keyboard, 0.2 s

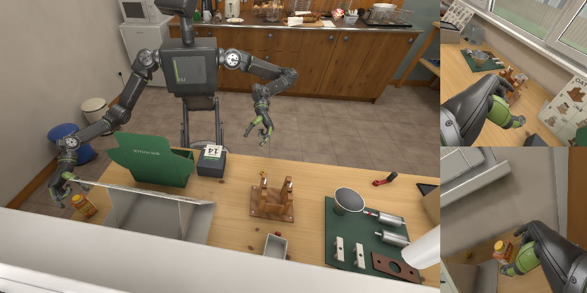R -567 654 393, 68 51 -53, -62 1 -79, 51, tips 15 1 125, 15 92 126, 6 44 74, -10 40 66, -21 39 59. L 128 554 592, -60 50 -63, -72 0 69, 41, tips 15 -8 124, 15 -86 126, 6 -43 74, -10 -40 66, -21 -39 59. Base. Camera 756, -1 71 70, 100 2 0

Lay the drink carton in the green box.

R> d13 f20 s10 x1 L> x1
